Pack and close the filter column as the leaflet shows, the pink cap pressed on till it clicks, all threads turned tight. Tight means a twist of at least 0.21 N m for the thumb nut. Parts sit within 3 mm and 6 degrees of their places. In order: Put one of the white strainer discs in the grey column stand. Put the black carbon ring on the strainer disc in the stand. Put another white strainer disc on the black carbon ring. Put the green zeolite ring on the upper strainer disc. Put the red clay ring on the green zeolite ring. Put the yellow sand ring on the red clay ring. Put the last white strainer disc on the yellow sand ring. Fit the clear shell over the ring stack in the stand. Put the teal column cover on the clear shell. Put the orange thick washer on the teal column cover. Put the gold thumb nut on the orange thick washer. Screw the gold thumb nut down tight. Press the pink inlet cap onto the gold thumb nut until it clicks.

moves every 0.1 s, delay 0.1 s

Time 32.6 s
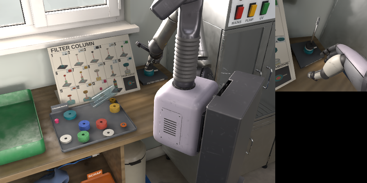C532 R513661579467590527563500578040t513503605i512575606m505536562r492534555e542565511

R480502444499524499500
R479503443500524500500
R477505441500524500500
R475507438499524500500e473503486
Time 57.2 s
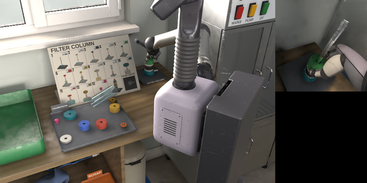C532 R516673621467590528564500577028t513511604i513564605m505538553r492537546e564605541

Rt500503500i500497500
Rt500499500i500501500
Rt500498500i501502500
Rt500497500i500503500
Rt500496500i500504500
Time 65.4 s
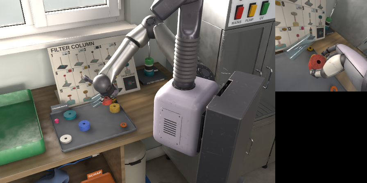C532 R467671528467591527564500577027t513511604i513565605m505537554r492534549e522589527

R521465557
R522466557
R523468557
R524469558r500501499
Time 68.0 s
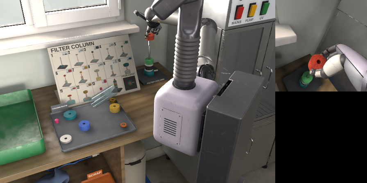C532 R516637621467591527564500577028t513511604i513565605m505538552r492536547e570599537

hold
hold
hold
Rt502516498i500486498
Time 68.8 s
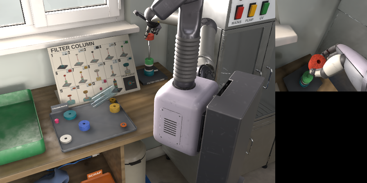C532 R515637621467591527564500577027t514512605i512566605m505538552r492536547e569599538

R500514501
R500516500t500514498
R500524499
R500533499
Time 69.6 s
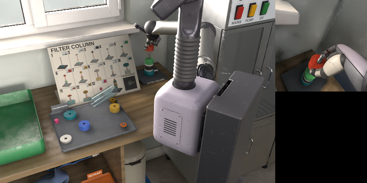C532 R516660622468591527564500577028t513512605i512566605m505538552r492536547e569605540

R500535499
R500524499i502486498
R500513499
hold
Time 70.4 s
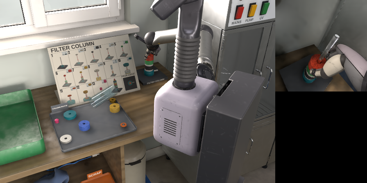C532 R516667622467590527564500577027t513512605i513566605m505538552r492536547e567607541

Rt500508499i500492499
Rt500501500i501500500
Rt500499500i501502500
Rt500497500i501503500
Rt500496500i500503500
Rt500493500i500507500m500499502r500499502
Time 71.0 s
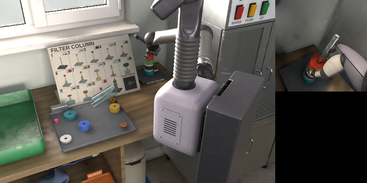C532 R516668622467591527564500577032t513508605i514569605m505538552r492536547e567607541

Rt500495500i499506500m500499506r500499504
R499500499m500499507r500498505
Rm500499506r500499505
Rm500500504r500499504
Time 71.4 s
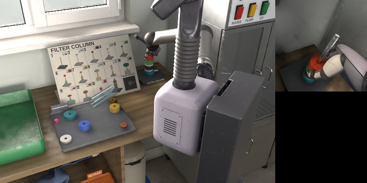C532 R516668622467591527564500577039t513504605i513575605m505536559r492534551e567607541

R503496496r500500503
R508488491m500501502
R508481480
R502476465e533511493
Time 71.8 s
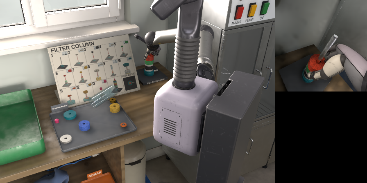C532 R517666620467591527564500577040t513503605i513575605m505537562r492534555e571607539

R491478452e527512494
R479484443
R471492439
R467500438
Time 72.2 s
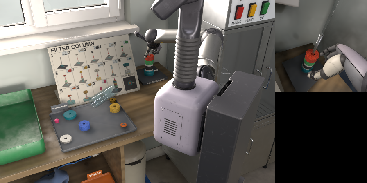C532 R514659606467590527564500577040t513503605i513575605m505537562r492534555e578610538

R466505438500497499500
R468510440500490499500
R471512444500484499500
R474514449499479500500
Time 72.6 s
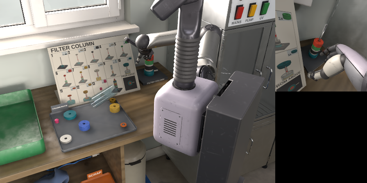C532 R502660586467591526560499580040t513503605i513575605m505537562r492534555e574605538

R477514454499477500500
R480515458499476500500
R481514461500476500500
R483515463500476500500
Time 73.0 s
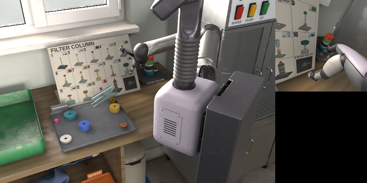C532 R494665572461591517538499592040t513503605i513575605m505537562r492534555e575607538

R483516463499476500500e506511501
R484517463499476500500
R484518462499476501500
R484520461500476501500
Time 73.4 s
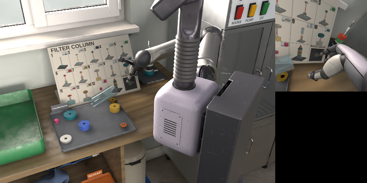C532 R488669560458591506512499599040t513503605i513575605m505537562r492534555e576609538

R483523459500476500500
R481527457500477500500
R480528458500481500500
R482527464499488500500
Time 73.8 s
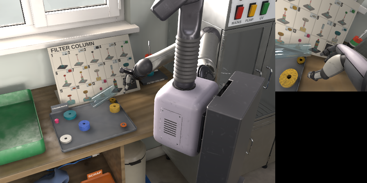C532 R482677546458591495486499599040t513503605i513575605m505537562r492534555e570607540

R486520474
R491512485
hold
hold
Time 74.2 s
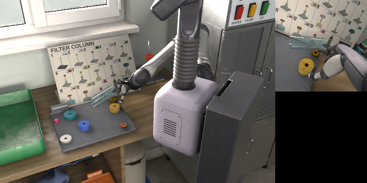C532 R478683538459591491478500598040t513503605i513575605m505537562r492534555e562605541

R500501499
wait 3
R500501500
R501501500
hold
hold
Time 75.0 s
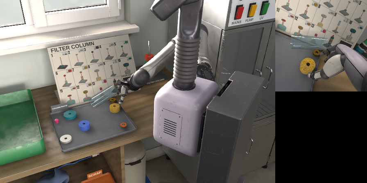C532 R478683538459591491478500598040t513503605i513575605m505537562r492534555e562606541

hold
hold
R494508498
R488515497
R484524496
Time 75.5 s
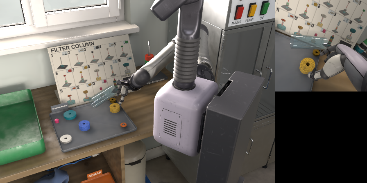C532 R477684538459591491478500598040t513503605i513575605m505537562r492534555e559605541

R485528496
R489527496
R494522497
hold
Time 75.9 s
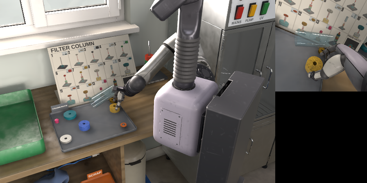C532 R473692537459591491478500598040t513503605i513575605m505537562r492534555e550608542

R499507499
hold
hold
hold
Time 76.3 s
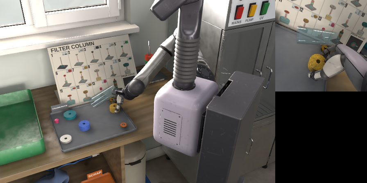C532 R472694537459591491478500598040t513503605i513575605m505537562r492534555e549608542

Rt500504500i500496500
Rt500511500i500490500
Rt500504500i500496500
R501501500i500498500
Rt500499500i500499500
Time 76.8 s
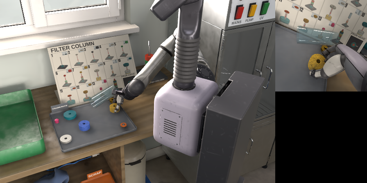C532 R472694537459591491478500598031t513509605i513569605m505537562r492534555e549608542

Rt500506499i500492499m500500499r500500499
Rt500512499i501487498m500500497r500500497
Rt500501500i500499500m500499500r500500501
Rt500506500i501495500r500500501
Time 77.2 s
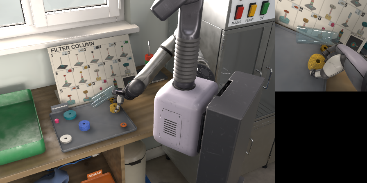C532 R473694537459591491478500598028t513510604i513565605m505537561r492534553e549608542

Rt501512499i501490499m500500498r500500499
R500499499t501515498i501486498m500500497
R500491500
R501480502500502500500t500515498i501484497m500500497r500500498
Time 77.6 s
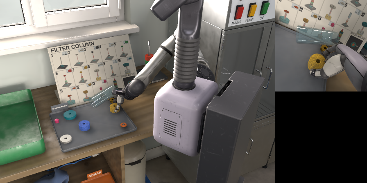C532 R473694537459591491478500598027t513511604i513566605m505536559r492534553e549608542

R504465509500508500500r500500498e521486498
R508453515500514500500m500500497r500500498e526484496
R512448523500520500500t501515498m500500497r500500498e529484495
R515449528500523500500e527486494
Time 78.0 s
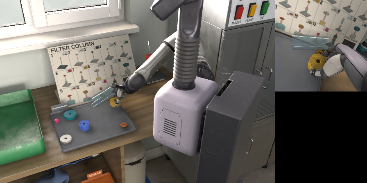C532 R474683541458591495488500599027t513511605i512565605m505536556r492534551e557603541

R516453531500524500500m500500498r500500498e523489494
R516457533500525500500e518491495
R517461534500525499500
R517464535501526499500m500501499r500501499
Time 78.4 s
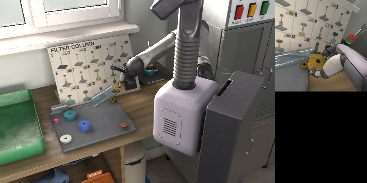C532 R480667551458590506515500599027t513511605i512565605m505536554r492534549e564600539

R518465537501526499500
R519466539501526500500
R521466543500525500500
R523467548500525500500i502485498r500501499
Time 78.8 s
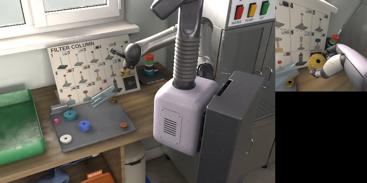C532 R487654566462591519545500589027t513511605i512565605m505537553r492535548e566598538

R525467553500521500500
R527468557500517500500
R528471560
R530474562t500514498i501486498
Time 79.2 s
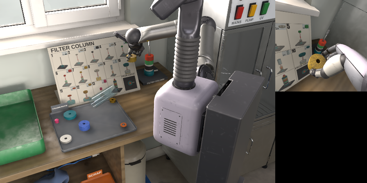C532 R495645581467591526562501579027t513511605i512565605m505537553r492536547e570598537

R531478564501502499500t500513498
R531482565
R531488565t500512498i502487498
R530492564i502488498
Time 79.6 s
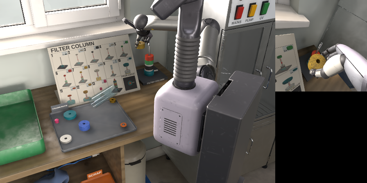C532 R507637605468591526564500577028t512511604i512565605m505537553r492536547e572600537

R527498555t501512499
R521501543
R512502526t501514499i501487498
Rt501515498
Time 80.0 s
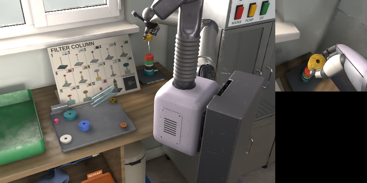C532 R515637619468591526564500577028t512511605i513565605m505537553r492536547e570600538

R501501503i501486498
hold
Rt501514498i502487498
hold
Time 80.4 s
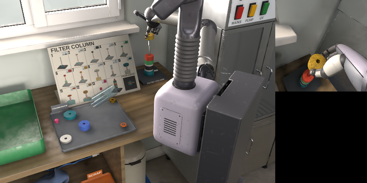C532 R516637621468591527564500577027t512511605i512565605m505537553r492536547e570601538

Rt501512498i502488498
Ri501488498
R499500499
Rt501514498i501487497
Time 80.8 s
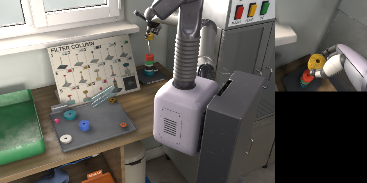C532 R516637621468591527564500577028t512511604i513565605m505537553r492536547e570601538

Rt501515498i501486497
hold
Ri501485498
Rt501516498
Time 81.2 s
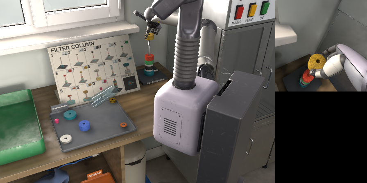C532 R516637621468591527564500577028t512511604i513565605m505537553r492536547e569600538

hold
R499503499
R500508499t502514498i502486497
R500513499t501513499i501487498
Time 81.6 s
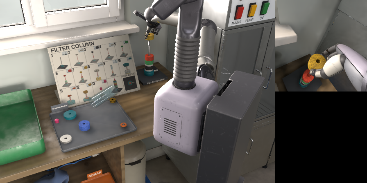C532 R516637621468591527564500577027t512511604i512565605m505537553r492536547e569601538

R500517499t501512499i501488498
R500524499
R500536499t501514498i502487498
R500545499
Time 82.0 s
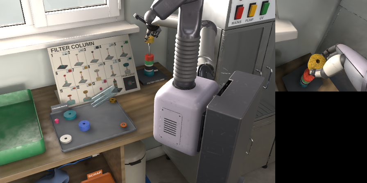C532 R516645621468591527564500577028t513511605i512565605m505537553r492536547e570603539

R500550499
R499543499i501486498
R499533498t501515498
R499520498
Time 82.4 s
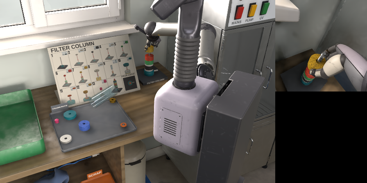C532 R516659621468591527564499577028t513511605i513565605m505537553r492536547e569606540

hold
R500504499t501513498
hold
Ri501487498
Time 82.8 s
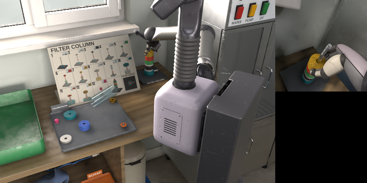C532 R516662621468591527564500577027t513511605i512565605m505537553r492536547e569607540

hold
Rt500509499i501491499
Rt500503500i501497500
Rt500499500i500501500
Rt500498500i500502500
Rt500497500i500503500
